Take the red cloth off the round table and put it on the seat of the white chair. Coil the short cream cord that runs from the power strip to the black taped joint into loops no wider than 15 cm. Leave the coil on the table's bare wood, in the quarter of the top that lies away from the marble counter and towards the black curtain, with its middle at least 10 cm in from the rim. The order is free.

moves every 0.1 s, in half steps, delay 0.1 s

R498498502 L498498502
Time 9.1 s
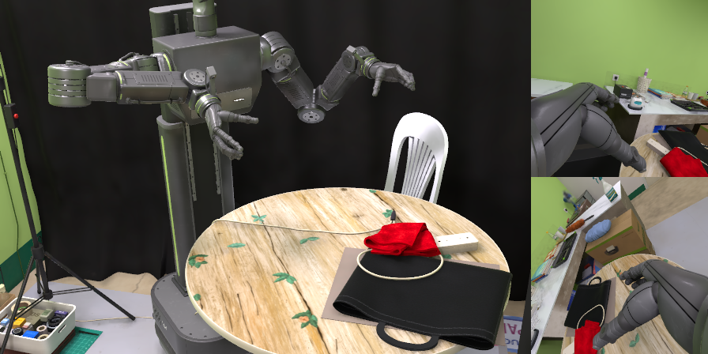C524 R481623586592530474463539416081t513490603i518589604m503590605r489590602l476588586e382591593 L581624668496546411408532521080t513510603i518411604m503411605r489410602l476412586e530664757

L496504487505504497500
L494514466510508490500
L491528439517514483500
L489536419524518478500
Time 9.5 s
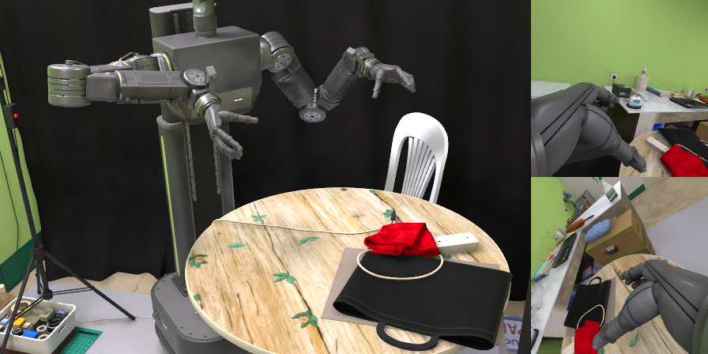C524 R481623586592530474463539416081t513490603i518589604m503590605r489590602l476588586e382591593 L580626664495550414410535526080t513510603i518411604m503411605r489410602l476412586e533663756

L487542406529522477500
L486544400531524475500
L484546397531524473500
L485548396532524471500
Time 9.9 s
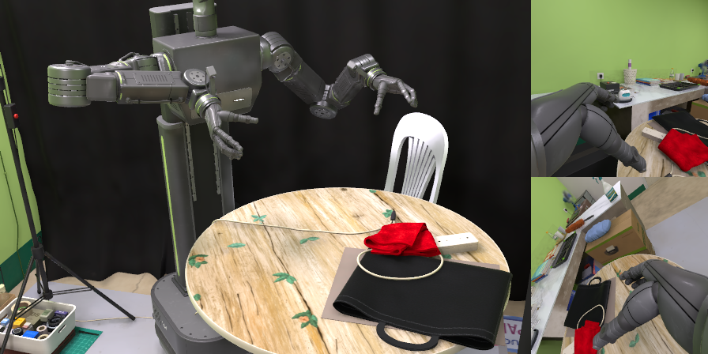C524 R481623586592530474463539416081t513490603i518589604m503590605r489590602l476588586e382591593 L578634648492565424419541543080t513510603i518411604m503411605r489410602l476412586e545658751

L485548396532524471500
L485548396534524472500
L484548397533524474500
L484546397533524474500
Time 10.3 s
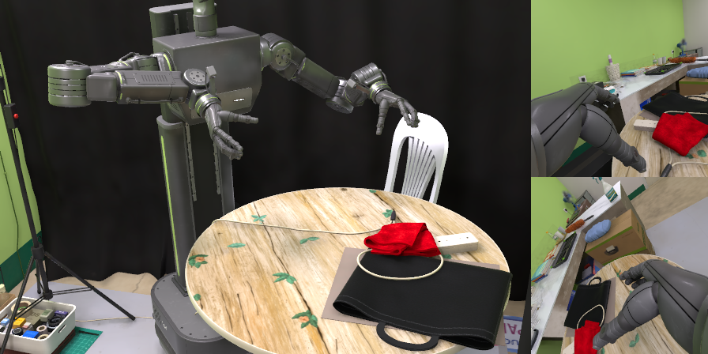C524 R481623586592530474463539416081t513490603i518589604m503590605r489590602l476588586e382591593 L576644629494580441435542563080t513510603i518411604m503411605r489410602l476412586e558650741

L485546396531524473500
L483546395532526471500
L483546393532526471500
L481546393532526471500
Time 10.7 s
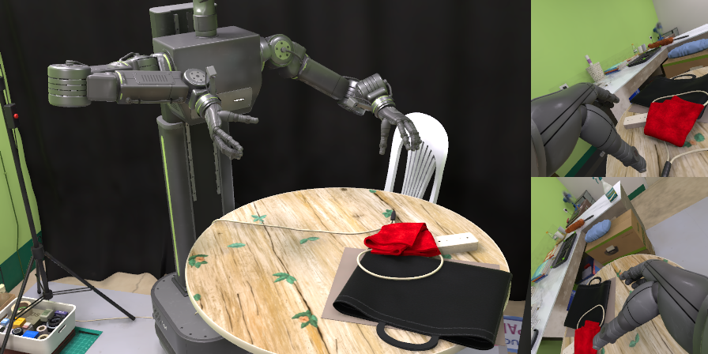C524 R481623586592530474463539416081t513490603i518589604m503590605r489590602l476588586e382591593 L574652612500590457451538579080t513510603i518411604m503411605r489410602l476412586e564649723

L481548393531524473500
L481552391531524473500
L484560397529522475500
R500500502 L487568406524520478500
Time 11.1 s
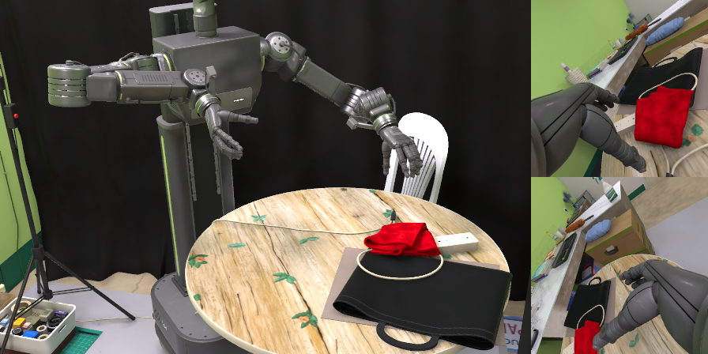C524 R481623586592530474463539416081t513490603i518589604m503590605r489590602l476588586e382591593 L572662595509596473467529590080t513510603i518411604m503411605r489410602l476412586e562649703

L492576419520516481500
L498582435513512486500
L503584448508508491500
L509586461
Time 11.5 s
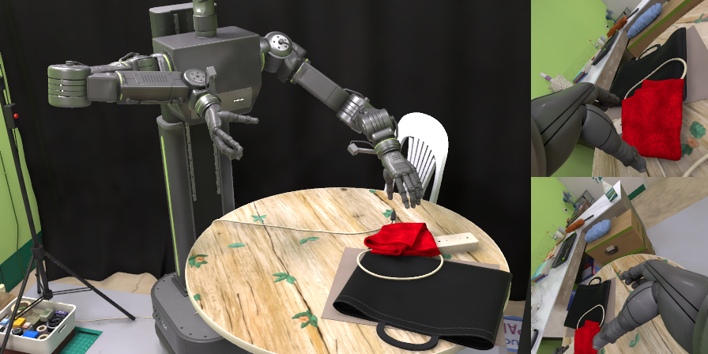C524 R481623586592530474463539416081t513490603i518589604m503590605r489590602l476588586e382591593 L572674586514597480475523594080t513510603i518411604m503410605r489410602l476412586e558650691

L509578471
L508568479
L504548487
L503526494
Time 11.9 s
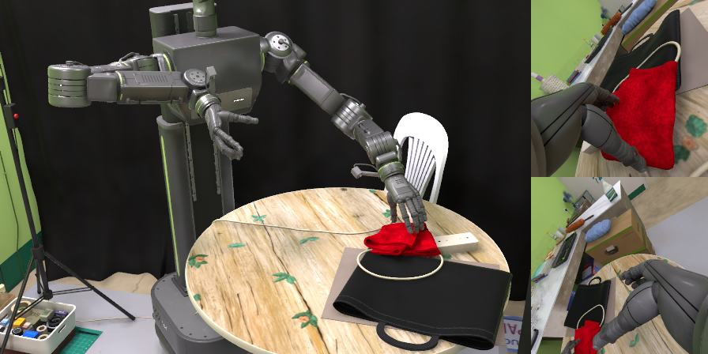C524 R481623586592530474463539416081t513490603i518589604m503590605r489590602l476588586e382591593 L574685581514597480475523594080t513510603i518411604m503410605r489410602l476412586e554652687

hold
hold
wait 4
L497496504
hold
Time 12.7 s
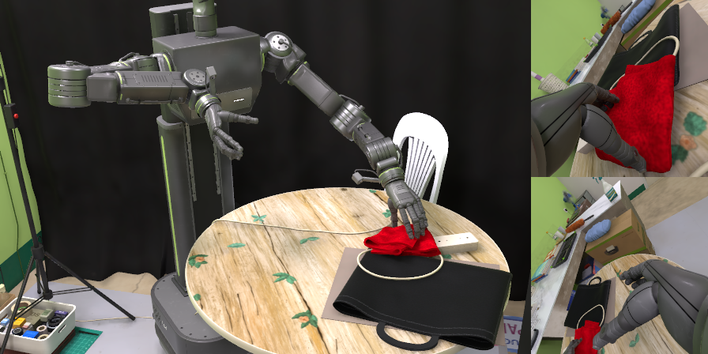C524 R481623586592530474463539416081t513490603i518589604m503590605r489590602l476588586e382591593 L574687581515597480475523594080t513510603i518411604m503410605r489410602l476412586e554653686

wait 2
L500500502
L502502502
L502506502
L503508505
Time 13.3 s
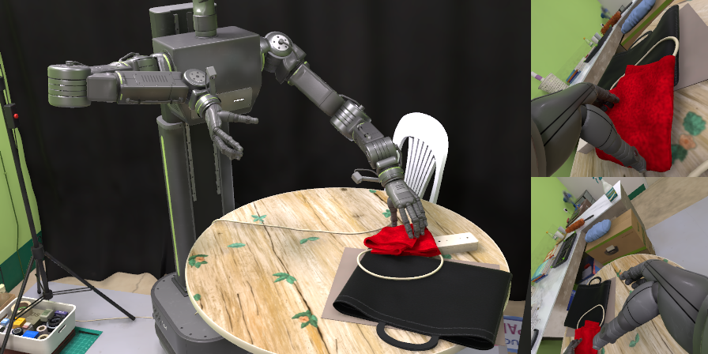C524 R481623586592530474463539416081t513490603i518589604m503590605r489590602l476588586e382591593 L574687581515597480475523594080t513510603i518411604m503410605r489410602l476412586e554653687

L503510505
L503512505
L503512505500500498500
L501512504
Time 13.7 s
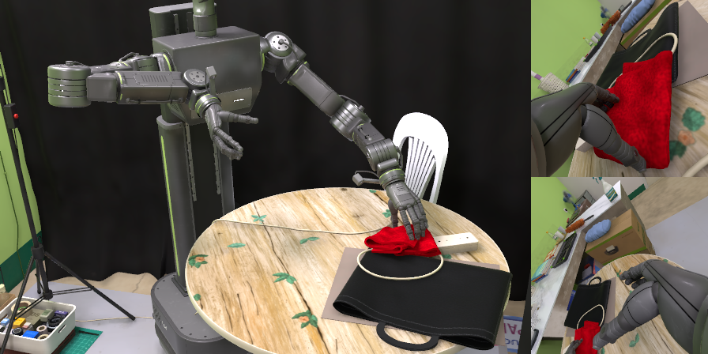C524 R481623586592530474463539416081t513490603i518589604m503590605r489590602l476588586e382591593 L574688582515597480475523594080t513511603i518411604m503410605r489410602l476412586e554653687

L501512504
L501514504
L503514505
L500498502
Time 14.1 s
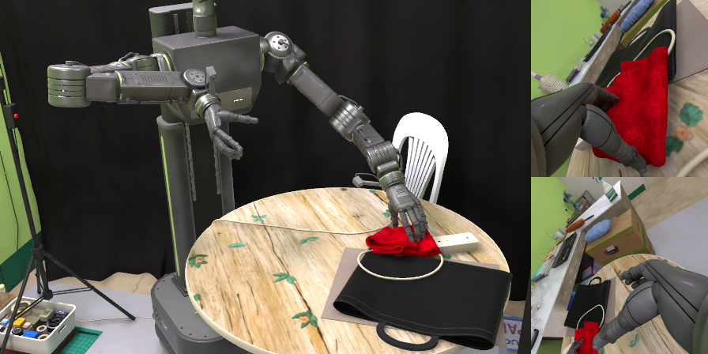C524 R481623586592530474463539416081t513490603i518589604m503590605r489590602l476588586e382591593 L575690582515597480476524594080t513510603i518410604m503410605r489410602l476412586e553653687

hold
hold
hold
L502500502i500501500
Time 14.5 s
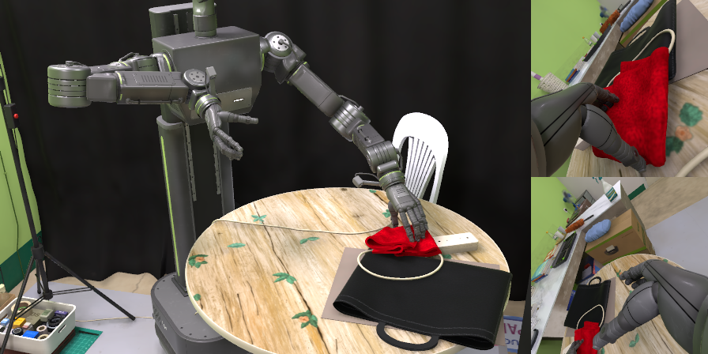C524 R481623586592530474463539416081t513490603i518589604m503590605r489590602l476588586e382591593 L575689582515597480476523594080t513511603i518410604m503410605r490410602l476412586e553653687

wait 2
Lm500501501
L501502504
L503506507m500501500
L502508509i499501501
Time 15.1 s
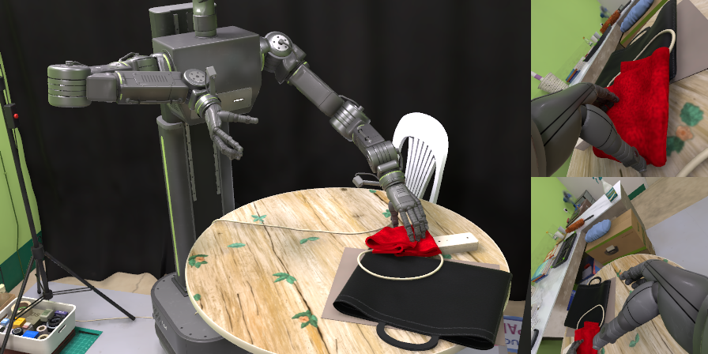C524 R481623586592530474463539416081t513490603i518589604m503590605r489590602l476588586e382591593 L575690582515597480476524594080t513511603i518410604m504410606r490410602l476412586e554653688

L502512509
L503514507
L503518507i500502500
L503520505
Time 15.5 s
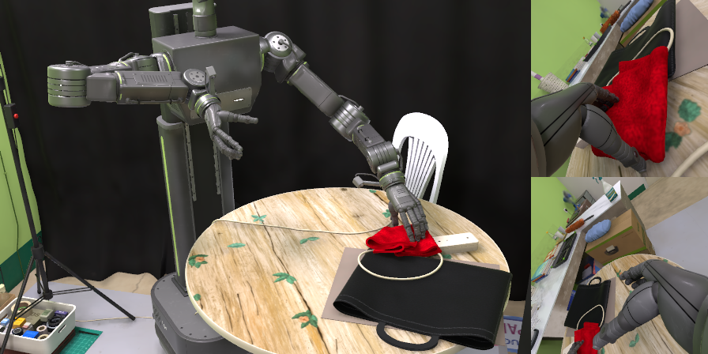C524 R481623586592530474463539416081t513490603i518589604m503590605r489590602l476588586e382591593 L575690583515597480476524594080t512511603i517410604m504410605r490409602l476412586e554654688

L502500502m500502500
hold
Li500504501r500502501
Li500506502m499501501
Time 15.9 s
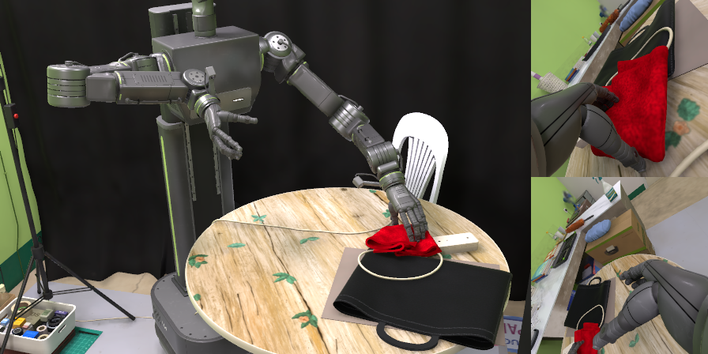C524 R481623586592530474463539416081t513490603i518589604m503590605r489590602l476588586e382591593 L575690583515597480476523594080t513511603i518411604m504411605r490409602l476412586e554654688

Li500507502m499501501r499501500
Li499508502r499501500
hold
Lt500499500i500507502
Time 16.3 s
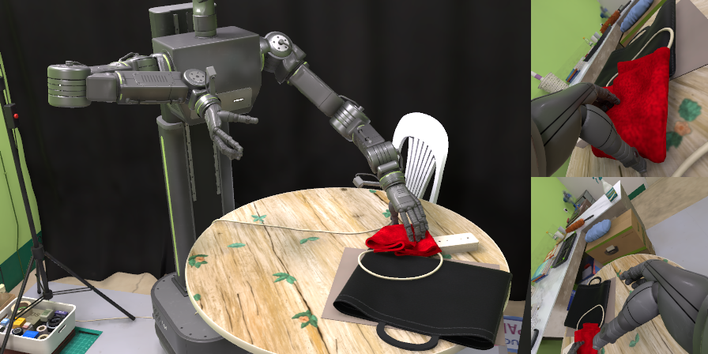C524 R481623586592530474463539416081t513490603i518589604m503590605r489590602l476588586e382591593 L575690583516597480476524594080t513511603i517417605m503411606r490410602l476412586e554654688

hold
Li500505501
Lm500499500
hold
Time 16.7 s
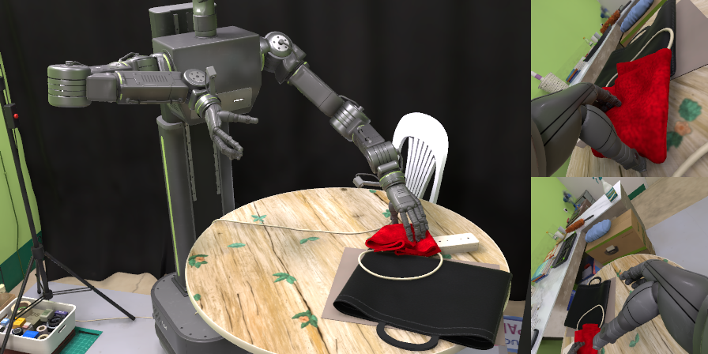C524 R481623586592530474463539416081t513490603i518589604m503590605r489590602l476588586e382591593 L575690583516597480476524594080t513511603i518419606m503411606r490410602l476412586e554654688

hold
Lt500499500i500502500
Lm500499499
Lt500498500
hold
Lt500497501i499503501r499500500
Lt500497501
Lt500496501i499504501
Lt501496501
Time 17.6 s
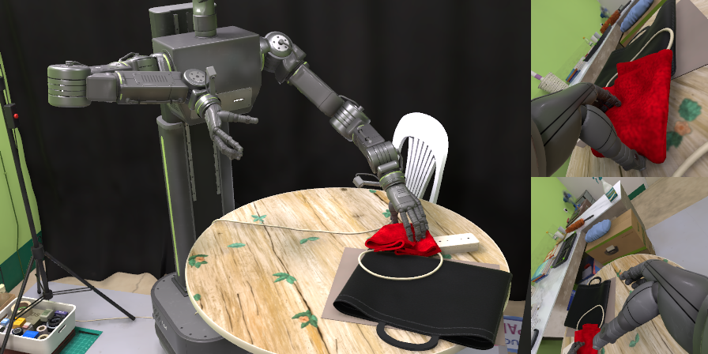C524 R481623586592530474463539416081t513490603i518589604m503590605r489590602l476588586e382591593 L575690583515597480476524594080t513508603i517420606m503410605r489410602l476412586e554654688

hold
Li500502500
Lt501499500
Li500501500
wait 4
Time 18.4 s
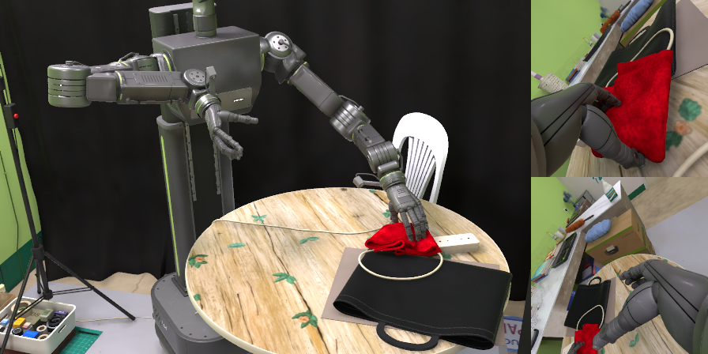C524 R481623586592530474463539416081t513490603i518589604m503590605r489590602l476588586e382591593 L575690583515597480476524594079t513507603i517419606m503410605r489410603l476412586e554654688

Lr500500501
Li500503500
hold
Li500503501
Li500504501r500500499
hold
Li500502500
Li500502500
Li500503501
Li500504501
Li500503501
Li500501500
hold
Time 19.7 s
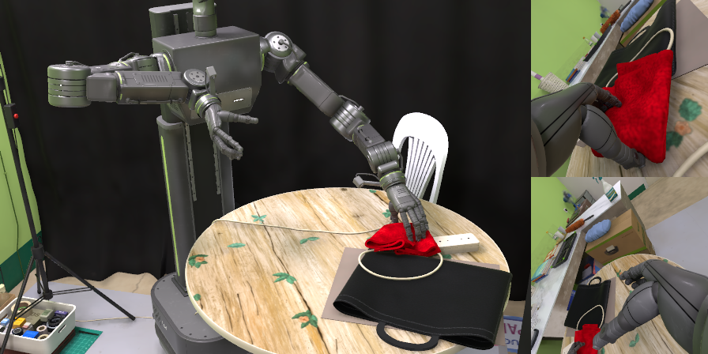C524 R481623586592530474463539416081t513490603i518589604m503590605r489590602l476588586e382591593 L575690583515597480476524594079t513507603i517420606m503410605r490410602l476412586e554654688

Li500501500
Li500501500
hold
Li500501500
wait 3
Li500502501r500500501
hold
Li500501500
hold
hold
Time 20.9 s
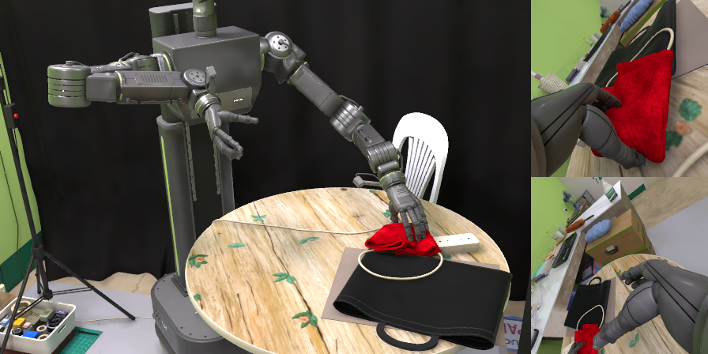C524 R481623586592530474463539416081t513490603i518589604m503590605r489590602l476588586e382591593 L575690583516597480476524594079t513507603i518419606m503410605r490410603l476412586e554654688

hold
Lr500501499
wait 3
Li499502500
hold
Lr499500500
hold
Li500502501
Lr500500501
Li500503501
hold
hold
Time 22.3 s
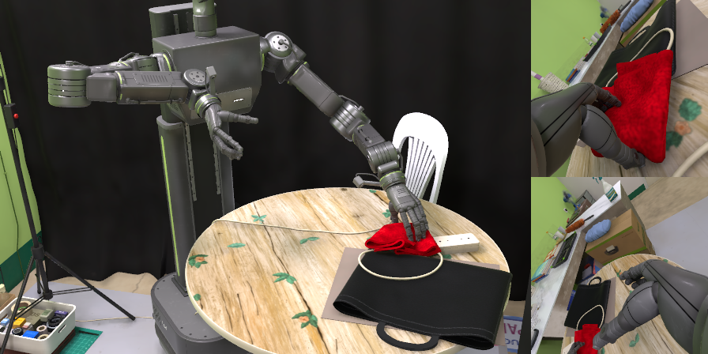C524 R481623586592530474463539416081t513490603i518589604m503590605r489590602l476588586e382591593 L575690583515597480476524594079t513507603i517419606m503410605r490410602l476412586e554654688

Li500502500
Li500501500
hold
hold
hold
Lr500500499
Li500501500
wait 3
Li500502501
Lr500500501
hold
Li500501500
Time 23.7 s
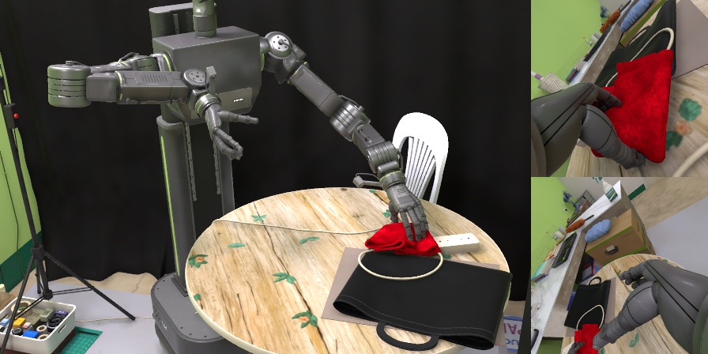C524 R481623586592530474463539416081t513490603i518589604m503590605r489590602l476588586e382591593 L575690583515597480476524594079t513507603i517420607m503410605r490410602l476412586e554654688

Li500500499
Li500499499
hold
Li500502501
Li500503501
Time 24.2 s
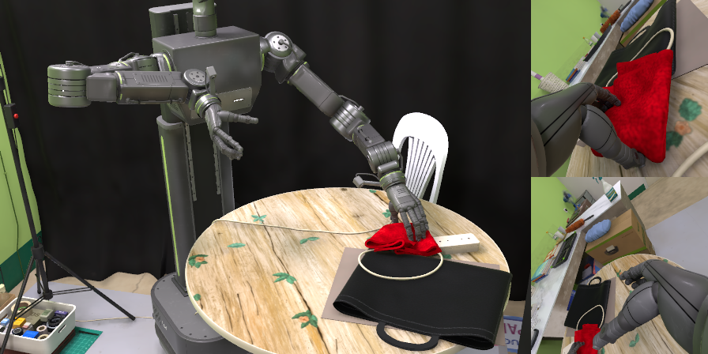C524 R481623586592530474463539416081t513490603i518589604m503590605r489590602l476588586e382591593 L575690583515597480476524594079t513507603i517419606m503410605r490410602l476412586e554654688

Lr499500500
Li500501500
hold
Lt500496502i500502501m500503500r500502500l500501501
L501502504t499490502i500504500m500506501r500505500l500503502
Lt499491501i500502499m500506500
Lt500495500m500506500r500504500l500503502
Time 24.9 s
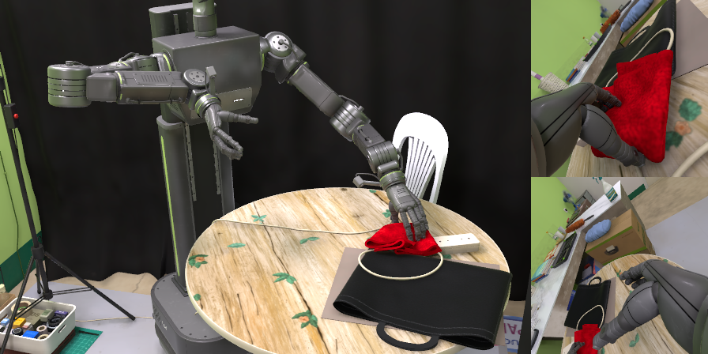C524 R481623586592530474463539416081t513490603i518589604m503590605r489590602l476588586e382591593 L575690583515597480476524594072t513502605i517421606m503414605r489413602l476414587e554654688

Lt500498499i500503499m500505500r500504500l500504502
Lt500497500i500505500m500506500r500504500
Lt500495500i500506500m500506500r500505500l500503501
Lt500494500i500507500m500505500r500505500l500503501
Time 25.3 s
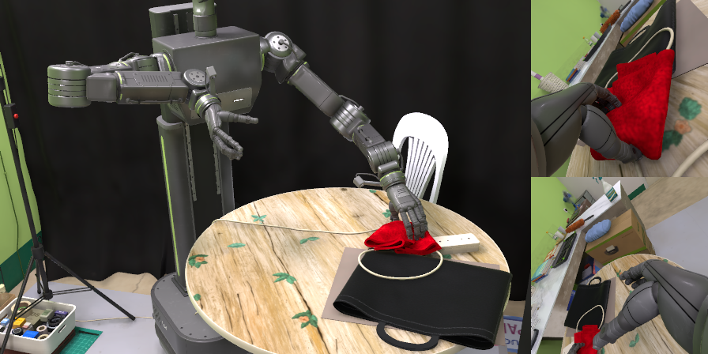C524 R481623586592530474463539416081t513490603i518589604m503590605r489590602l476588586e382591593 L575690583515597480476524594064t512499604i518423605m503420605r490417602l476418589e554654688

Lt500495500i500506500m500505500r500505500
Lt500495500i500506500m500505500r500505500l500506502
Lt500495500i500506500m500505500r500505500l500511502
Li500506500m500505500r500505500
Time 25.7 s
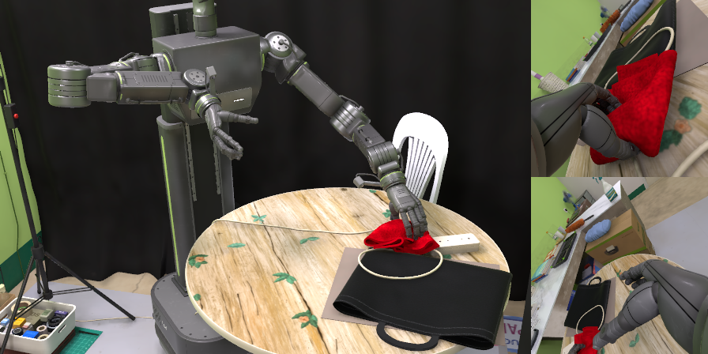C524 R481623586592530474463539416081t513490603i518589604m503590605r489590602l476588586e382591593 L575690583515597480476524594051t512492604i518430605m503427605r490425602l476426591e554654689

Lt500496500i500505500m500505500r500505500l500506500
Lt500496500i500505500m500505500r500505500l500505500
Lt500496500i500505500m500505500r500505500l500505500
Lt500496500i500505500m500505500r500505500l500506500
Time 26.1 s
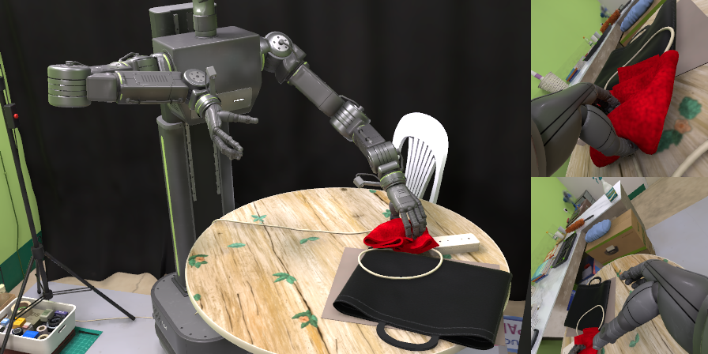C524 R481623586592530474463539416081t513490603i518589604m503590605r489590602l476588586e382591593 L575690583515597480476524594043t512488604i518434605m503431605r490430602l476434592e554654689

Lt500496500i500505500m500505500r500505500l500506500
Lt500496500m500505500r500505500l500505500
Lt500496500i500505500m500505500r500505500l500505500
Lt500496500m500505500r500505500l500505500
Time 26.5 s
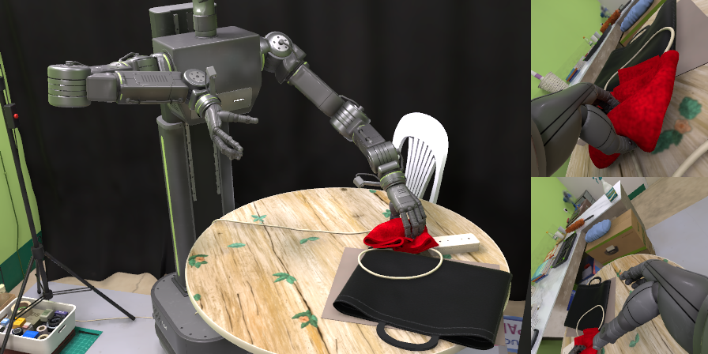C524 R481623586592530474463539416081t513490603i518589604m503590605r489590602l476588586e382591593 L575690583515597480476524594035t512485604i518437605m503436605r490436602l476441592e554654689

Lt500496500i500505500m500505500r500505500l500505500
Lt500495500i500505500m500506500r500505500l500505500
L500500502t500495500i500505500m500506500r500505500l501505500
Lt500495500i500506500m500507499r500505500l501505500
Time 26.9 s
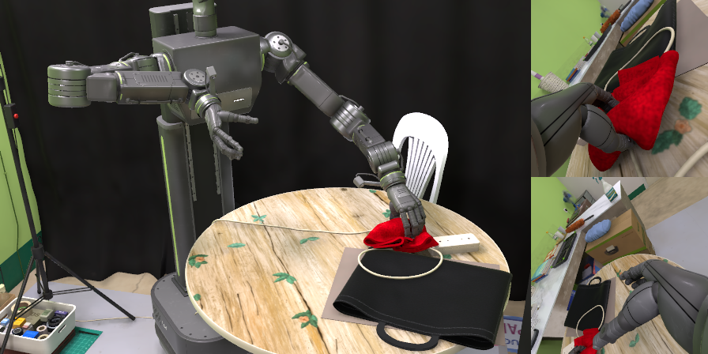C524 R481623586592530474463539416081t513490603i518589604m503590605r489590602l476588586e382591593 L575690583515597480476524594028t512481605i518440606m503441606r490443602l477448592e554654689

Lt500494500i500507500m500507499r500505500l500505500
Lt500493499i500507499m500507499r500505500l500505500
Lt500497499i500508499m500507499r500505500l500505500
Li500504499m501508499r500506500l500505500
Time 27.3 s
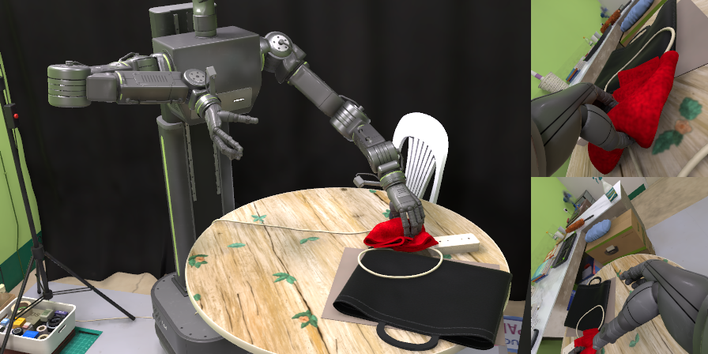C524 R481623586592530474463539416081t513490603i518589604m503590605r489590602l476588586e382591593 L575690583515597480476524594023t512480605i518443606m503445606r490448603l477453592e554654689

Lr500506500l500506500
Lm500508498r500506499
Lt501485497i500508498m500506497r500502499l500497500
Lt503470490i499516495m500509495l501494500
